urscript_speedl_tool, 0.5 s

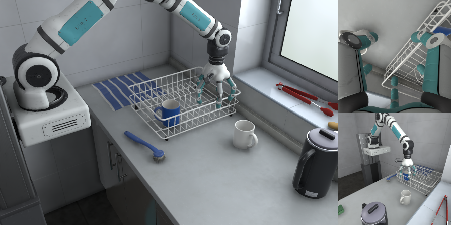R 176 682 1132, 0 100 0, -19 0 98, 112, tips 0 -64 147, 60 -20 146, 37 52 147, -38 52 147, -60 -20 146. Camera 882, 0 56 83, 100 0 0

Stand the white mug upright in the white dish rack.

speedl(in_tool([-0.184, -0.119, 0.016, 0.00, 0.01, 0.28]), a=5)
rq_move(75)
set_thumb([0.000, 0.000, 0.000])
set_index([0.000, 0.000, 0.000])
set_middle([0.000, 0.000, 0.000])
set_ring([0.000, 0.000, 0.000])
set_little([0.000, 0.000, 0.000])
